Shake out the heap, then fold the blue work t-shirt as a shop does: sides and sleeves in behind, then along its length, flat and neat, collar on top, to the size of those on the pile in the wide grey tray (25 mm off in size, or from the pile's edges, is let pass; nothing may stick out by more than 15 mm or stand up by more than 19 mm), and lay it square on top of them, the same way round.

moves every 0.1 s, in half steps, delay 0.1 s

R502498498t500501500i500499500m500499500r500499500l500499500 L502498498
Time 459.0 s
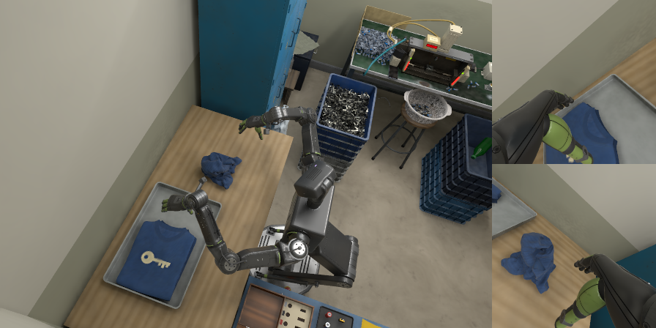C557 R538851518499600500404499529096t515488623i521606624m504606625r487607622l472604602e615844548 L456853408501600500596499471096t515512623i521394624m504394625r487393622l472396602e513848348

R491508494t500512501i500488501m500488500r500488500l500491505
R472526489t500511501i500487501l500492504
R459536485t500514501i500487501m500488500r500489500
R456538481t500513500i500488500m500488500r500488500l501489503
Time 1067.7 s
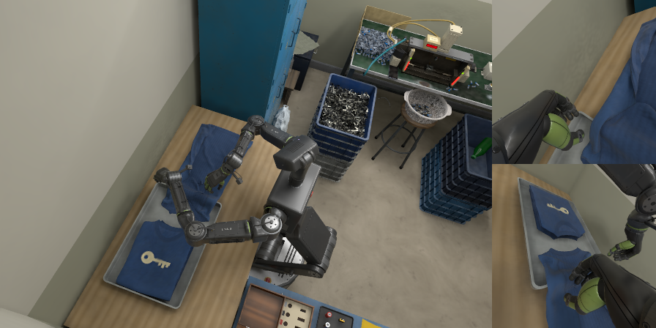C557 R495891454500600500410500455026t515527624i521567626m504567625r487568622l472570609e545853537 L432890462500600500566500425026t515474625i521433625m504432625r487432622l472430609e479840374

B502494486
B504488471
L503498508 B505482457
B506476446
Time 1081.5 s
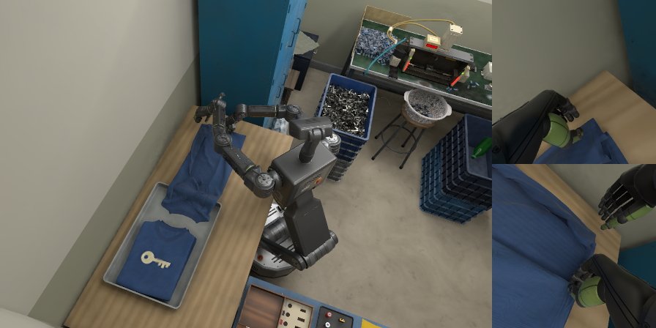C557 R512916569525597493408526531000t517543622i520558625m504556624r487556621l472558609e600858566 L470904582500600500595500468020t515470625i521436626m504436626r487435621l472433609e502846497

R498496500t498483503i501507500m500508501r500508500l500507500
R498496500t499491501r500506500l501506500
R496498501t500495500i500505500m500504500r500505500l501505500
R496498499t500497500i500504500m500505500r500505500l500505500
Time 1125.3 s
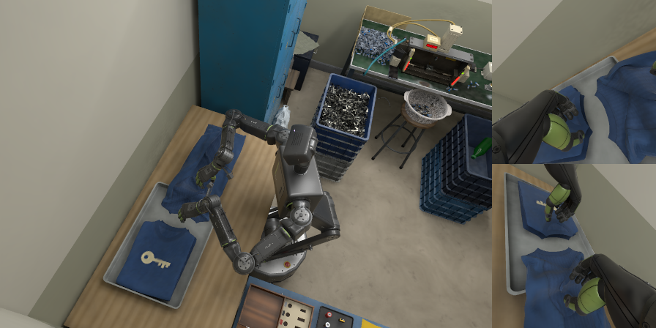C557 R484888452500600500413500451030t514524624i521569625m504569625r487570621l473572609e507854538 L469885407499600500600501499029t515475624i521431625m504431625r487430622l472428610e540853343

B500500574
B500500569
B500500564
B500500557
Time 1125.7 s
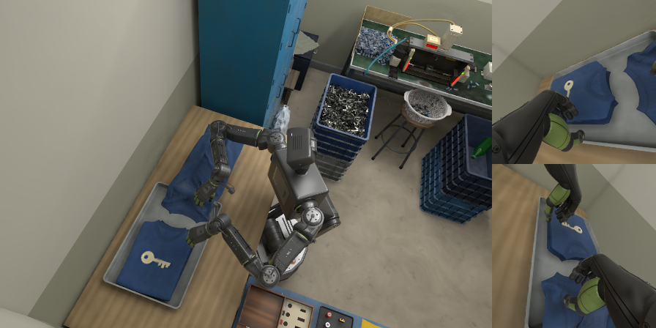C557 R486888427500600500426500433030t514524624i521569625m504569625r487570621l473572609e491854517 L482885380499600500598501521029t515475624i521431625m504431625r487430622l472428610e564853333

B500500551
B500500544
B500500535
B500500528
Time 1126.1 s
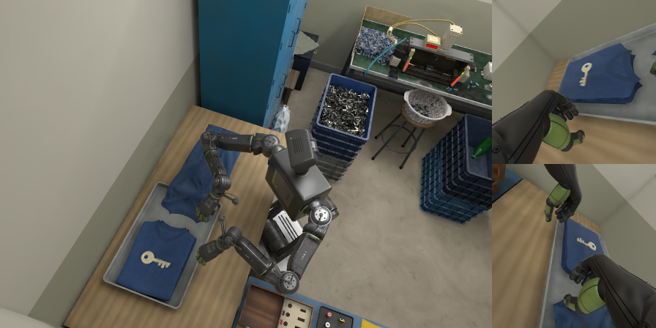C557 R491888411500600500436500423030t514524624i521569625m504569625r487570621l473572609e483854501 L494885363500600499594501535029t515475624i521431625m504431625r487430622l472428610e581853330

B500500519
B500500511
hold
hold
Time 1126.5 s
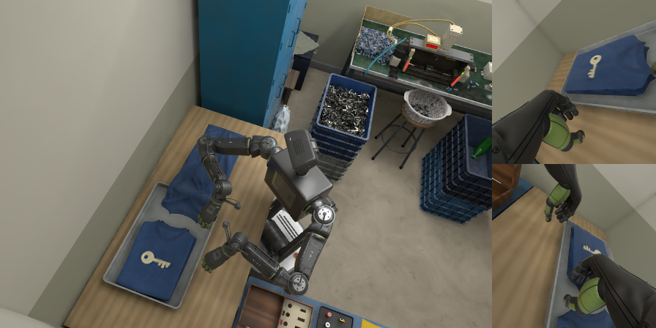C557 R493888406500600500440500420030t514524624i521569625m504569625r487570621l473572609e481854497 L498885358500600499592501540029t515475624i521431625m504431625r487430622l472428610e586853329

hold
hold
hold
R469500522500502500500t501499500i500501500m500501500r500501500l500501500 L499500518500498500500t500502500i500499500m500498500r500499500l500499500
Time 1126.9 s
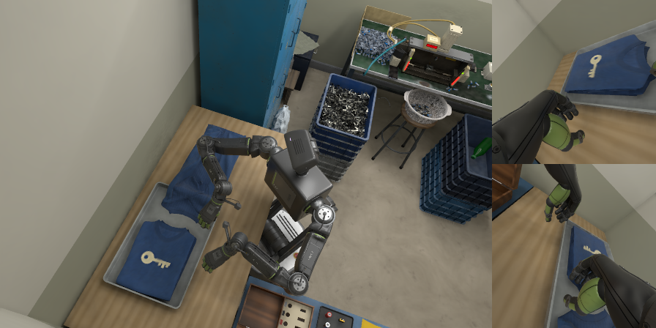C557 R493888406500600500440500420030t514524624i521569625m504569625r487570621l473572609e481854497 L498885359500600499592501540029t515475624i521431625m504431625r487430622l472428610e585853329

R435502544 L498502535500496500500
R420502555500504500500t500499500 L496502543500494500500t500501500m500499500
R420504555500504500500 L496502545500494500500
R422502553500504500500 L497504541500494500500
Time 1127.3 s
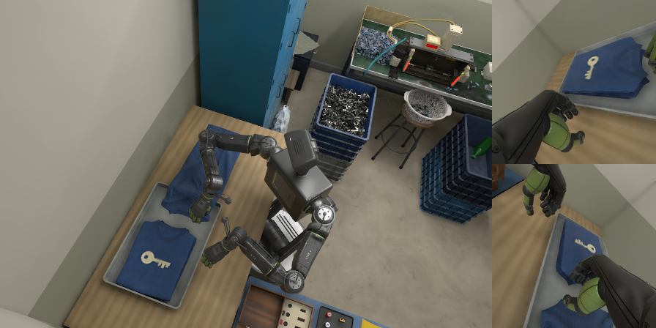C557 R477889416500600500438500421032t515523624i521570625m504570625r487570621l473572609e483854511 L497886367500600499590501543032t515477624i521430625m504430625r487429622l472427610e580854332

R424502550500504500500 L499504539
R424502550500504502500 L497502539500496500500
R422502551500504502500 L497502541500494500500
R424502550498504500500e512486532 L497502541502494500500
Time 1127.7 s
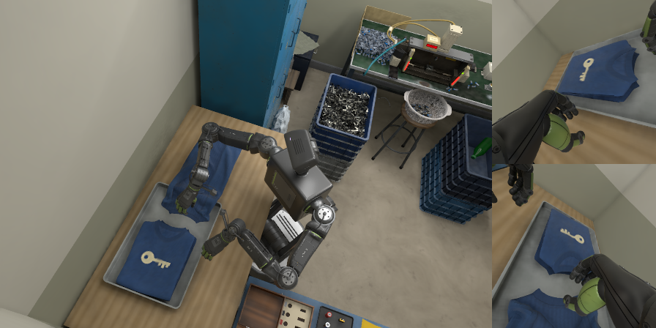C557 R460890427500600500436500423032t515523624i521570625m504570625r487571621l473572609e486853521 L496887375500600499588501547032t515477624i521430625m504430625r487429622l472427610e574855336

R430504549498504500500e511490528 L497504541502494500500
R442508539500504502500 L493512554500494500500
R460516525 L488520571500494500500e453510545
R467518520500502502500 L487524577500492500500e449508554
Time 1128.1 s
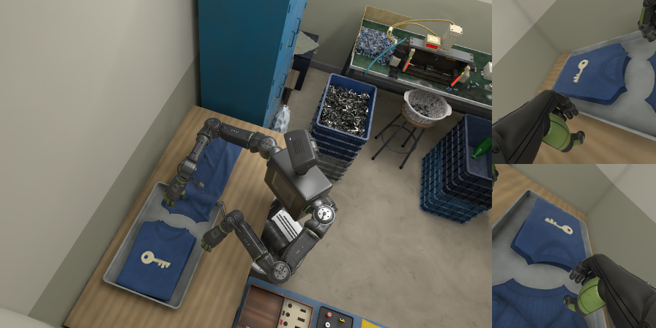C557 R446892435500600500435500424032t515523624i521570625m504570625r487571621l473572609e488852525 L494890388500600500586500551032t515477624i521430625m504430625r487429622l472427610e566856343

R467520520 L488526579500492500500e450512560
R467520522500502500500 L488526579500492500500e452514563
R467518522500502500500 L488524579500492500500e455512567
R465518520500502500500 L486522580500492502500e458512571
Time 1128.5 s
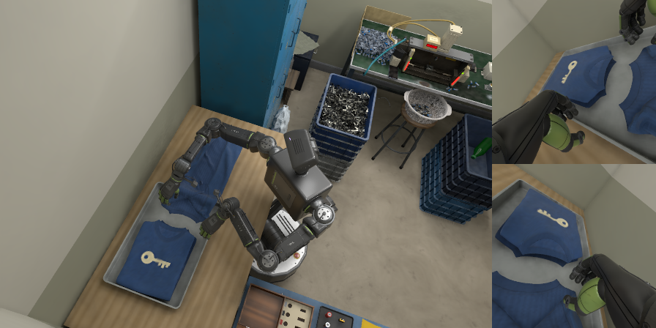C557 R439897440500600500434500425032t515523624i521570625m504570625r487571621l473572609e489853526 L490896405500600500583500556032t515477624i521430625m504430625r487429622l472427610e555859357

R465518520500502502500 L488524579500492502500e460500570
R467518520500502502500 L488526579500492500500e460478570
R471516519 L489520573500492500500e465468565
R484510511500502500500 L494510544e480484544
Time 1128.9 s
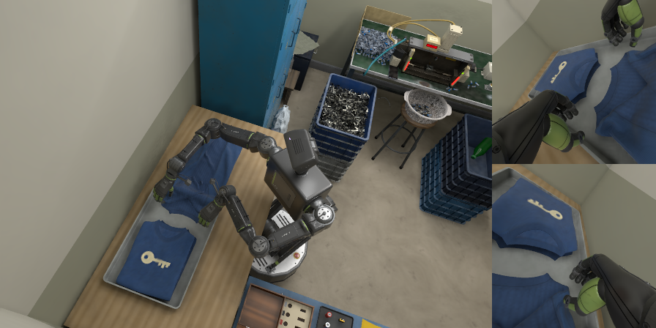C557 R431902444500600500433500426032t515523624i521570625m504570625r487571621l473572609e489854526 L487902422500600500579500561032t515477624i521430625m504430625r487429622l472427610e547856371

R496502503 L501502514500498502500e493496518
hold
hold
hold
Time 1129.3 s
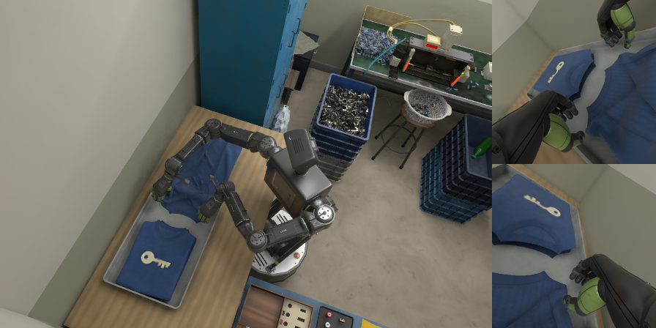C557 R430902444500600500432500427032t515523624i521570625m504570625r487571621l473572609e489854526 L486902424500600500579501562032t515477624i521430625m504430625r487429622l472427610e546855373

hold
R502512502 L498514502500494500500
R500528502 L494530503502488500500
R500536502 L495538505502486500500
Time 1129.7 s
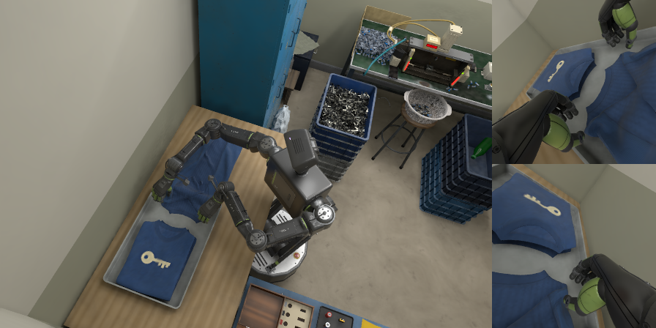C557 R430905445500600500432500427032t515523624i521570625m504570625r487571621l473572609e489855526 L485906424500600500576500565032t515477624i521430625m504430625r487429622l472427610e546857375

R501534504 L495536505500488500500
R503534504 L495536505500488500500
R503532504 L495534507500488500500
R502520502 L498520502500492500500
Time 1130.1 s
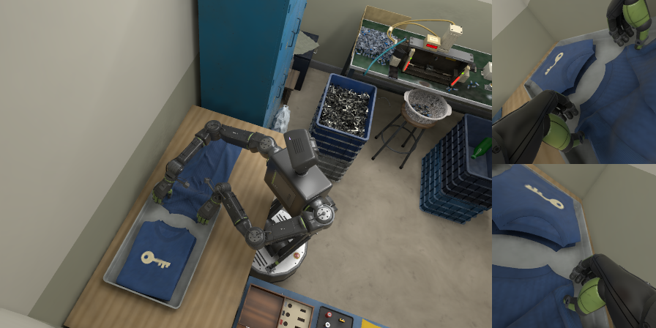C557 R429913446500600500432500427032t515523624i521570625m504570625r487571621l473572609e490858526 L484914426500600500569500572032t515477624i521430625m504430625r487429622l472427610e545862380

hold
hold
hold
hold
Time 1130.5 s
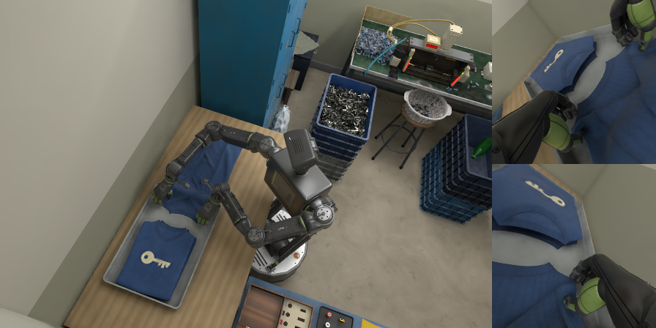C557 R429914446500600500432500427032t515523624i521570625m504570625r487571621l473572609e490858526 L484915426501600500568499573032t515477624i521430625m504430625r487429622l472427610e546862381

hold
hold
R502496498
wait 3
L502500500
R502500500504500497500 L502502500504498497500
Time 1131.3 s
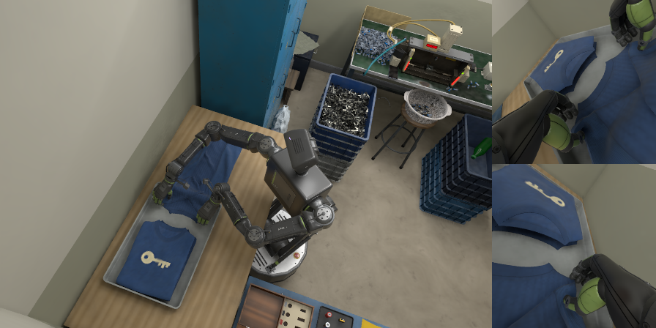C557 R429914445500600500432500427032t515523624i521570625m504570625r487571621l473572609e490858525 L484915426501600500569499573032t515477624i521430625m504430625r487429622l472427610e546862381

R502502500506500497500 L502504500505500495500
R502502498506500497500 L502504500505500495500
R502504500504500497500 L502502498504500497500
R504504499502500498500 L502502500
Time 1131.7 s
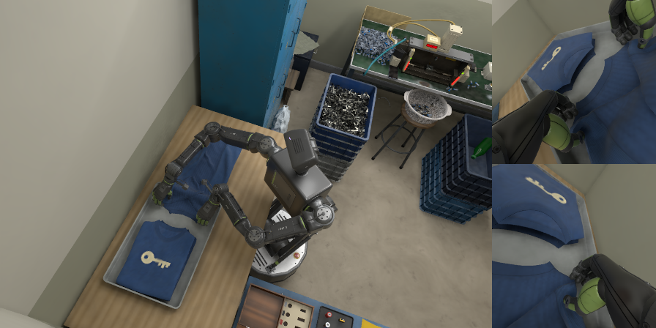C557 R429915445503600503432504427032t515523624i521570625m504570625r487571621l473572609e489858523 L483916426504600504568495573032t515477624i521430625m504430625r487429622l472427610e546863381

R504504499 L504504499
R504502499 L504504499
R502502500 L502504500
R502502500 L502504500
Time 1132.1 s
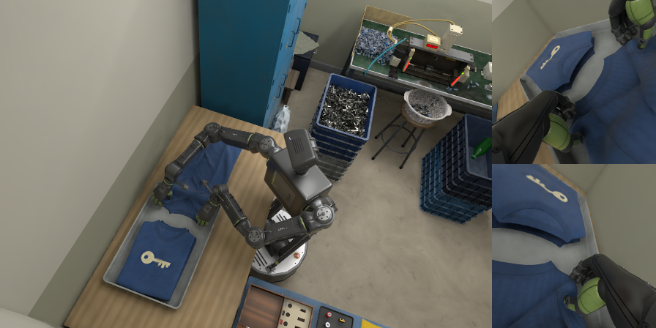C557 R429917446503600504432505427032t515523624i521570625m504570625r487571621l473572609e489859523 L484917426504600504568495573032t515477624i521430625m504430625r487429622l472427610e546864381

R502504500
L504504499
R504504501
Rt501500500 Li500500501
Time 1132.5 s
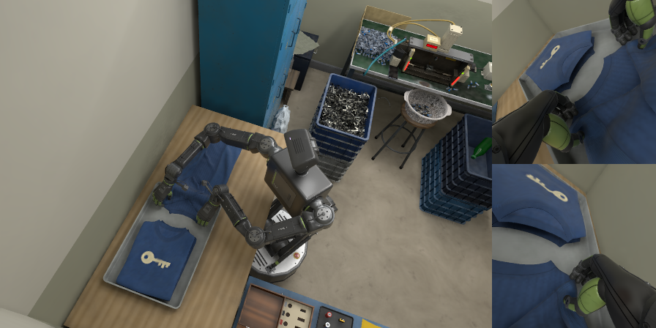C557 R429917445503600504432505427032t514523624i521570625m504570625r487571621l473572609e489859523 L484918426503600504568495573032t515477624i521430625m504430625r487429622l472427610e546864381

Rt501504500i500499500m500499500r500494500l500494500 Lt500496499m500501499r500505500l500505500
R502504500t501509498i500496499m500498499 Lt501489498i500504500m500503499
Rt502515497i500493499m500496499 Lt501483496i500507498m500505499l500505500
Ri500493499 Lt501485496i500507498r500502500
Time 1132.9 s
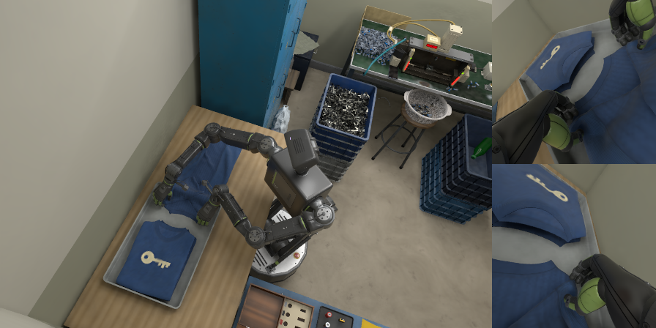C557 R429917446503600504432505427023t515530623i521567625m504568624r487565621l473567609e489859523 L484918426503600504568495573019t516467623i521433625m504432624r487434622l472432610e546864381

Rt502517495i500492498m500495499r500499500l500499500 Lt501486496i500508498m500505499r500502500l500503500
Rt501514496i500492498m500495499r500497500l500498500 Lt500493498i500505499m500504499r500503500
Rt501507498i500495499m500497500l500497500 L502502502t500498500i500502500m500503500r500503500l500503500
Rt500499501i500499500r500497500l500496500 Lt499503502i500500501r500503500l501503500
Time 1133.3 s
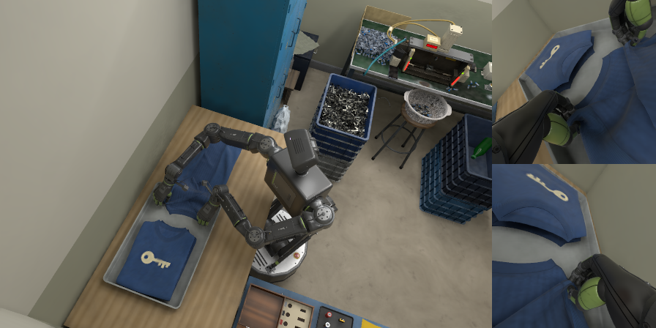C557 R429918445503600504432505427003t516543620i521560623m504563624r487562621l473565609e489859523 L483918426503600504568495573004t516457620i521439623m504437624r487437622l472435610e546864381

R502502502t499495502i500501501r500497500 Lt499505502i500498501m500501501
Rt499494503m500500501l500498500 L504504499t499506502r500503500l500502500
Rt499493502i500502501r500498500l500498500 L504504499t499505502i500498501l500502500
R502504502t500494502r500498500 Lt499505502i500497501
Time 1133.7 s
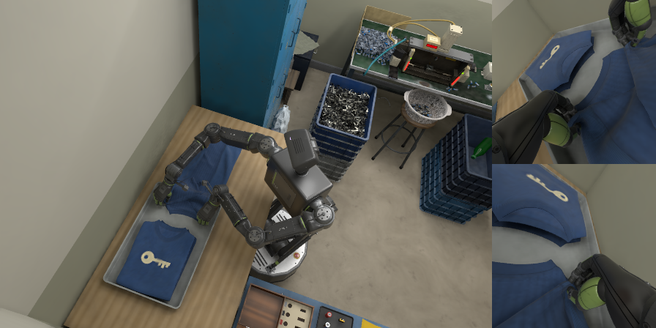C557 R429917445503600503432504427007t516540622i521560624m504563624r487560621l473562609e489859523 L484918426503600504568495573008t516462622i521439624m504438624r487440622l472438610e546864381

Rr500499500
Rt500494502i500502501r500502500l500502500 Lt500505501i500497501m500499500r500498500l500498500
Rt500496502r501500500l500500501 L502502500t500503501r500501500l500500499
Rt500501500i500499500m500499500 Lt500498500i500499501m500501500r500501500
Rt500503500i500498500r500498500l500498500 Lt501493499i500502500r500501500l500501500
Rt500502500 L504504499t501493498m500502500
R502504502t500506499i500496499m500498500 Lt501488496i500506498m500504499r500501500l500501500
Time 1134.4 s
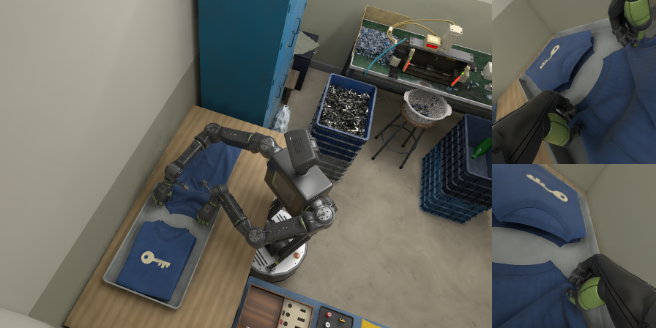C557 R429917445503600503432505427008t516538623i521560625m504562625r488558621l472560610e489859523 L484918426503600504568495573007t516461623i521439624m504438625r487441622l472439609e546864381

Rt501510497i499494498m500496499r500499500l500499500 Lt501489496l500502500
Rt501516494i499491497m500494498 L502502498t502484493i500509497m500506498
Rt502515494i499492497m500494498r500498500l500498500 Lt502483492i500509497r500501500
Rt503521489i500488495m500493497 Lt502480490i499512496m501507498r500501500
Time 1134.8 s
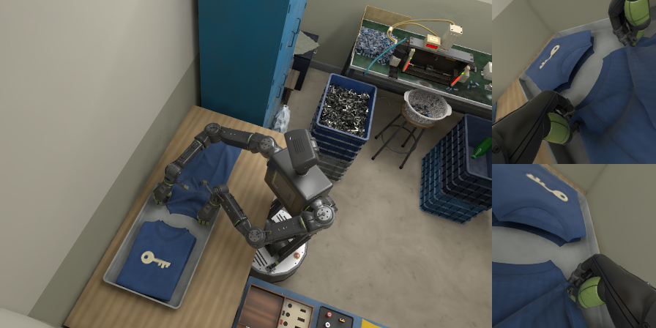C557 R429917446503600503432505427000t515543622i521557624m504558624r488557621l472559609e489859523 L484918426504600504568495573000t516456621i521441624m504441624r487442622l472440609e546864381

Rt503521489i500487495r500498500l500498500 L502504500t502479489i499513496l500501500
Rt503522488i499486494m501495498 Lt502478488i499514495m501507497r500502500
Rt503522489 Ll500502500
Ri499485495r500499500 L504502497t503477488m500507497
Rt504522488i500484494m500495498l500499500 Lr500501500
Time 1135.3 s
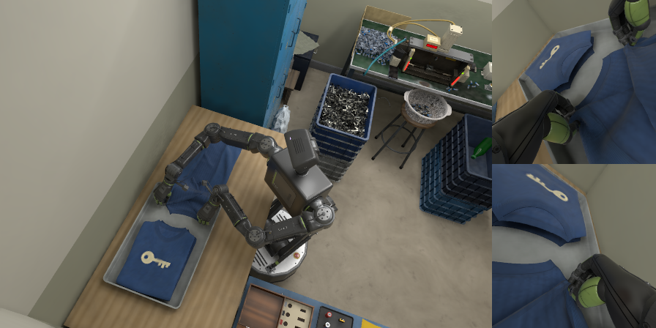C557 R429917445503600503432505427000t515545621i521558624m504555623r488555621l472557609e489859523 L484918426503600504568495573000t516455621i521441624m505443624r487444622l472442609e546864381

Rt504523488r500499500 L504504497i499515494
R504504499m500494498r500499500l500499500 Lr500501500l500501500
Rl500499500 Lt503477488
Rr500499500
Ri497483494
hold
Rt503524488i498483493
Rr500499500l500499500
Rm501495498
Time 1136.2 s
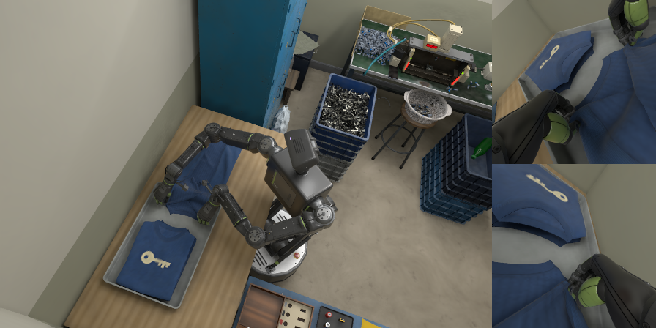C557 R429917445503600503432504427000t516545622i521558625m504554623r488553621l472555609e489859523 L484918426503600504568495573000t516455621i520441624m504443624r487445622l472444609e546864381

R502500502i499482493 L504498499
R502492500t503524487m500494498 L504490499
R504482499t503525487l500499500 L502480500
R504474499m500493497r500499500 L502474500500498500500t503477488
R502472500i497481492 L504472499m500507498
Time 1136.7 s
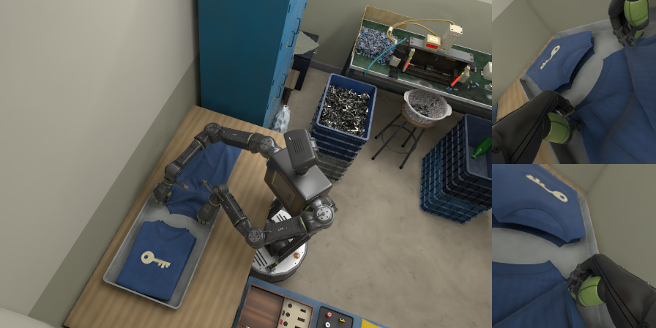C557 R429915445503600504432505427000t516546622i523558626m504554624r488552621l472554609e489858523 L483916426504600504568495573000t516455621i520441624m504443624r487445622l472444609e546863381

R502474498502500500500t503525487m501493497l500499500 L504472499
R499470494500500500500r500499500 L499468496
R496462487496500501500 L496462489496504501500t503476488i500516494r500501500
R493456483494500503500 L493456483492506501500m501506497e493464493
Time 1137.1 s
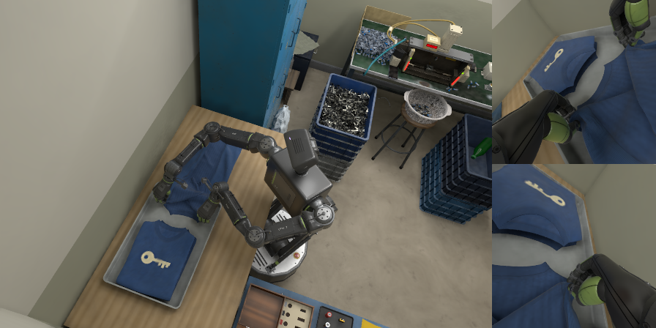C557 R428909445503600503432505427000t516546622i523558626m504554624r488551621l472553609e488856523 L483910425504600504568495573000t516455621i520441624m504445624r487445622l472444609e545860380

R491452481492500503500 L493452483492506501500l500501500e492452491
R491452481492500503500t503525486 L493450483492506501500i501518494m501507497r500501500e493448493
R491452481492500503500 L493450483492506503500t503476487
R493462485494500501500 L495462485494506503500i500518493l500501500
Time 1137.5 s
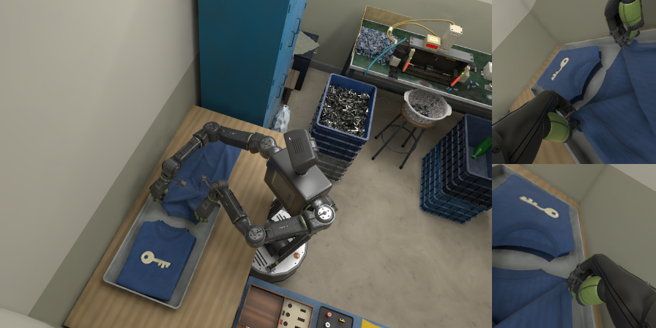C557 R426900441501600498432500427000t516547622i523558626m504554624r488551621l472553609e487854521 L481900421503600497571500570000t516454622i521441625m504445624r487446622l472444609e544850378

R498478490 L498480490t503476487m500508497r500501500
Ll500501500
R502498500 Li498518493
Lt503475487
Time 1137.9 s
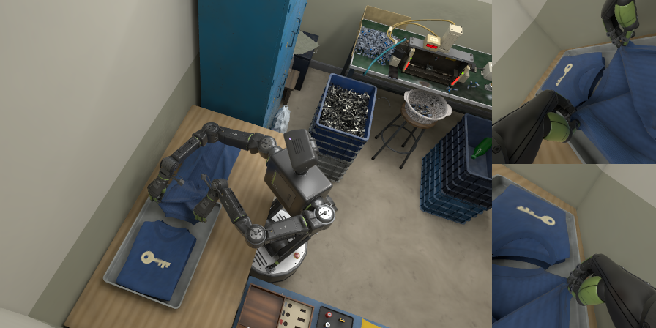C557 R425896439501600496432498427000t516547622i523558626m504554624r488551621l472553609e486854520 L480896420502600495573502569000t515454622i520441625m504445624r487448622l472446609e544849377

hold
Li500519492r500501500l500501500
L504496499
hold
hold
L502498500
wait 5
R498492490498500502500 L498492490498500500500
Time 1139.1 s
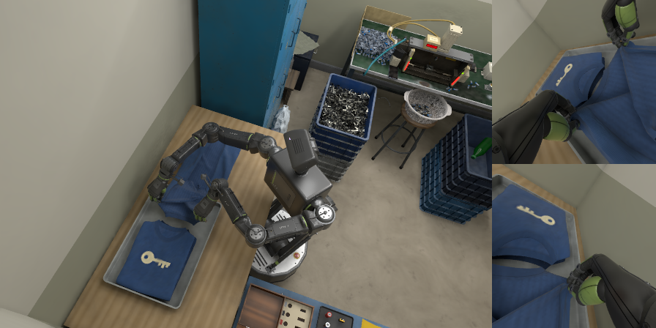C557 R425896439501600496432498427000t516547622i523558626m504554624r488551621l472553609e486854520 L480896420502600495573502569000t516454622i521441626m504445625r487448622l472446609e544849377

R493486481496500503500 L495488483
R490484477496500503500 L494486479496502503500
R490484477496500503500 L494486479496504503500
R492484477496500503500 L494486479
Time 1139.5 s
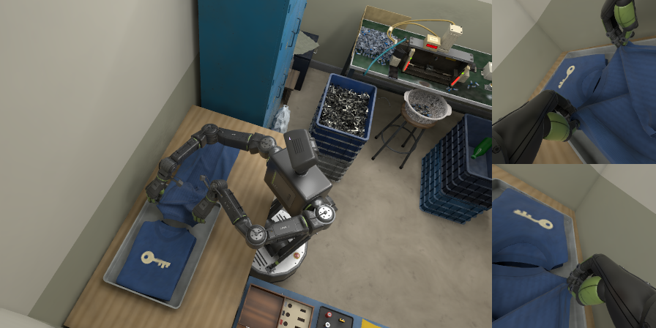C557 R423894435500600494432495427000t516547622i523558626m504554624r488551621l472553609e485854516 L478894416500600493574504567000t516453622i521441626m504445625r487448622l472446609e544847375

R490484477496502501500 L494486479496502501500
R492486477494502501500 L494486481
R490486477494500503500 L492486479496502503500
R488488470494500503500 L489490472494504503500
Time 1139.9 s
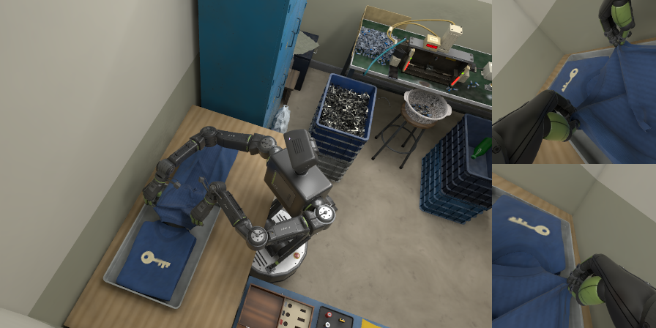C557 R420892430499600490432492427000t516547622i523558626m504554624r488551621l472553609e484854512 L476891411500600491575506566000t516453622i521441626m504445625r487448622l472446609e545845373

R485490462494500503500 L487492462494504503500
R484494458494500503500 L486494458494502501500
R484494456494500503500 L484494458494502501500e506490487
R484494458494500503500 L485494460494502503500e506490487
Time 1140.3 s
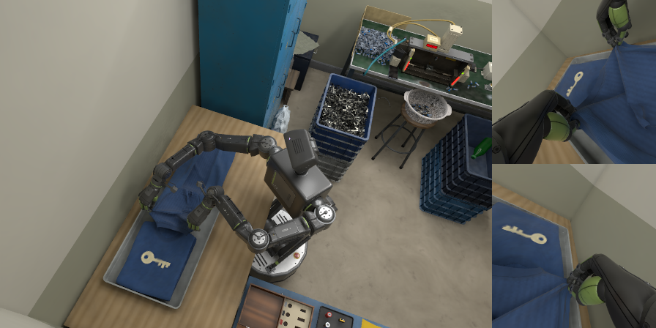C557 R416890421497599486432488428000t516547622i523558626m504554624r488551621l472553609e482854504 L472890403499599486576510564000t516453622i521441626m504445625r487448622l472446609e546844369

R485494460494500503500 L487494460494502503500e502492489
R485494460494500503500e494502456 L487496460492502501500
R485494460494500503500e496498454 L487494460492504503500
R484488458492500503500e498492454 L485488460494504503500
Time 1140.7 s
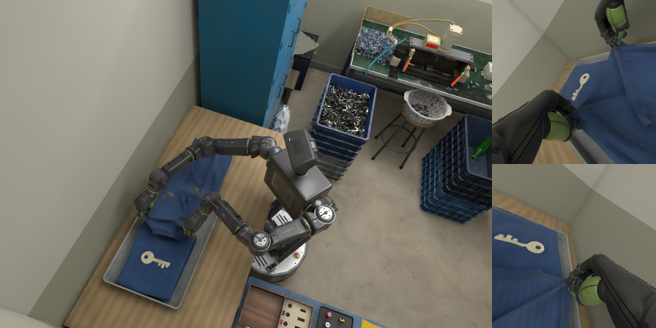C557 R412889412496598482433484428000t516547622i523558626m504554624r488551621l472553609e481854494 L469889394496598481577515562000t516453622i521441626m504445625r487448622l472446609e548842366

R487498462494500503500 L487496462494502501500
R491494475 L491496475
R501494492498502502500
R504496501 L504496501
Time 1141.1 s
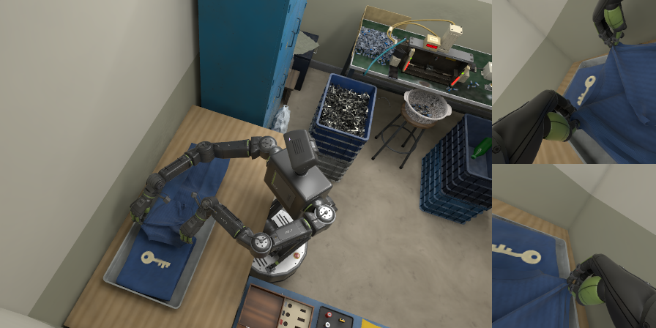C557 R410889406494598479432481429000t516547622i523558626m504554624r488551621l472553609e481854489 L466889388496598479578516561000t516453622i521441626m504445625r487448622l472446609e548842365

hold
hold
hold
L504498497
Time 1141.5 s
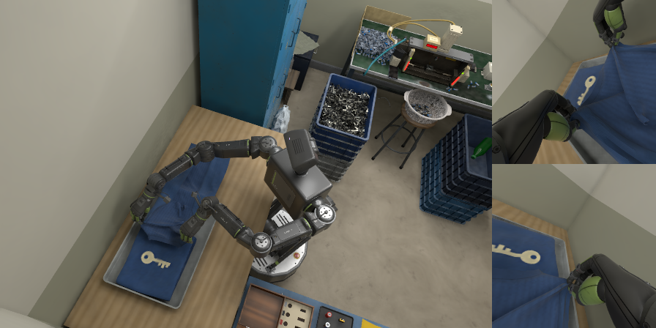C557 R410889406494598479432481429000t516547622i523558626m504554624r488551621l472553609e481854489 L466889389496598479578517561000t516453622i521441626m504445625r487448622l472446609e548842365

L504498497
R504496499
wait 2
B501501500
B509507500
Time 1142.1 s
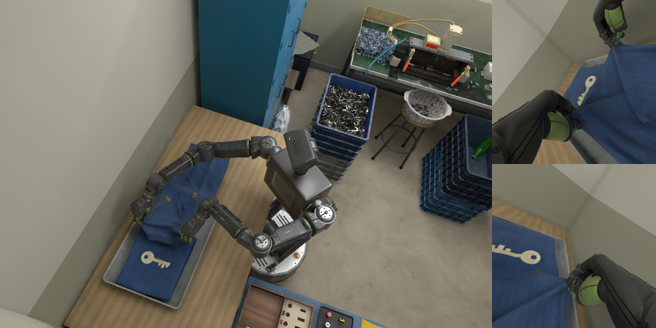C557 R410889406494598479432481429000t516547622i523558626m504554624r488551621l472553609e481854489 L467889388496598478578517561000t516453622i521441626m504445625r487448622l472446609e548842364

R504498497 L502496498 B521516500
B531524500
B535527500
B531525500
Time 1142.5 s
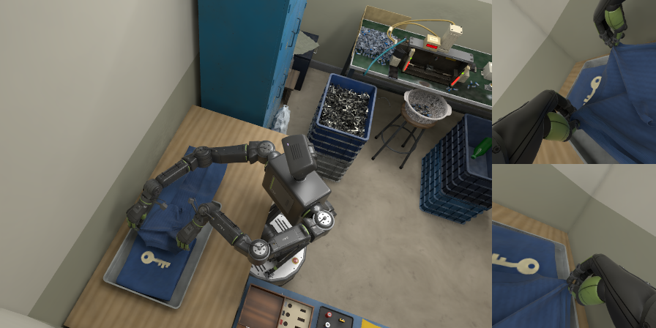C557 R405889391494598479432481429000t516547622i523558626m504554624r488551621l472553609e476854474 L462889374496598479578517561000t516453622i521441626m504445625r487448622l472447609e544842350

B521516500
R507490515498500500500
R509488519
B498499500
